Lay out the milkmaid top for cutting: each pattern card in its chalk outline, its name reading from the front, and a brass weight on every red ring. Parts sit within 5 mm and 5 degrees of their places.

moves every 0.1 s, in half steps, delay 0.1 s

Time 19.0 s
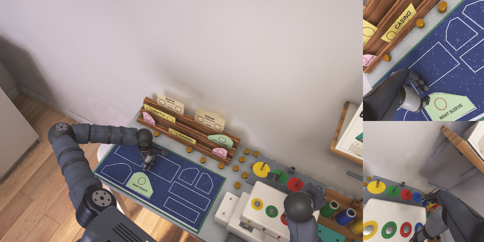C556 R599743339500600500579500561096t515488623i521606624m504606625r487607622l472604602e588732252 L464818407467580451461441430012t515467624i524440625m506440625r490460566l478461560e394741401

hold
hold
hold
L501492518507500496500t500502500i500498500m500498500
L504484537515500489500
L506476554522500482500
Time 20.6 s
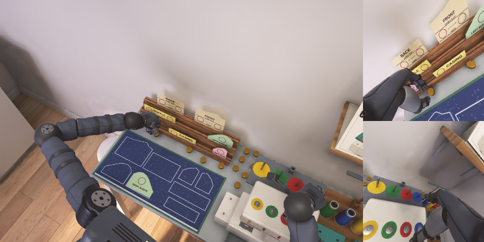C556 R599743339500600500579500561096t515488623i521606624m504606625r487607622l472604602e588732252 L471803449505600502450505413016t515469624i524438625m506438625r490460566l478461560e385733395

L507486570531500477500
L507486570531500477500
L507488567528498480500
L508492553520500484500
L506496536516500488500
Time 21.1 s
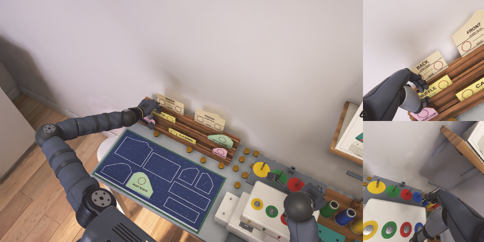C556 R599743339500600500579500561096t515488623i521606624m504606625r487607622l472604602e588732252 L474800469524593528454536418016t515469624i524438625m506438625r490460566l478461560e387735396

L502498520
hold
hold
hold
L501516499501500499500
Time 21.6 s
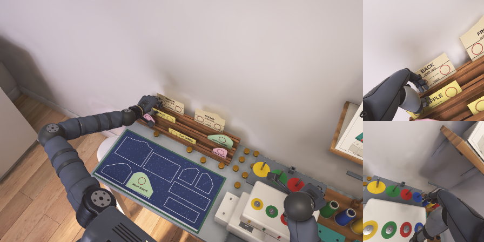C556 R599743339500600500579500561096t515488623i521606624m504606625r487607622l472604602e588732252 L474799472527591532456542421016t515469624i524438625m506438625r490460566l478461560e387736397

L501532499
L501538499
L500532500t500497500i500505500m500504500
L501518501493498504500t500496500m500505500
L501504504487498507500i500506500m500505500
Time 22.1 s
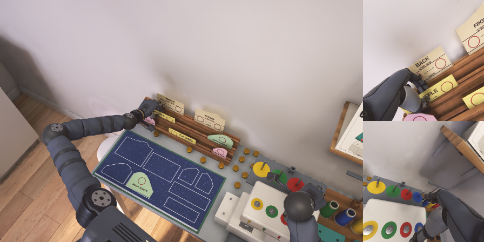C556 R599743339500600500579500561096t515488623i521606624m504606625r487607622l472604602e588732252 L475807472527591531456540420010t515466624i524442626m506441625r490460566l478461560e390738399

L501496504486500508500t500497500i500506500m500505500
L501496501488502508500t500497500i500506500m500505500
Lt500497500m500505500
Lt500497500i499503499m500504500
Lt500499500i499503499m500501500
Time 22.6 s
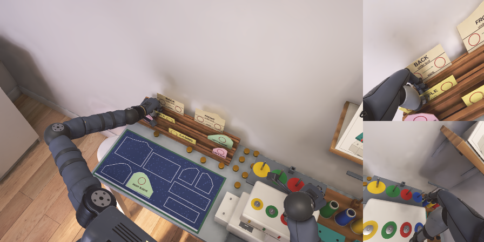C556 R599743339500600500579500561096t515488623i521606624m504606625r487607622l472604602e588732252 L475807473523595524454532417000t515463624i524448626m506448626r490460566l478461560e391739399

Lt501492497i498506498m500503498r500500498l501499498
L500500500t502486495i498508497m499506496r500500497
Lt502484494i498509496m499507496r500500497l501500497
L500496500i498510496r500500497l501500497
L500476497r500500497
L500454492499500501500r500500497l500500498
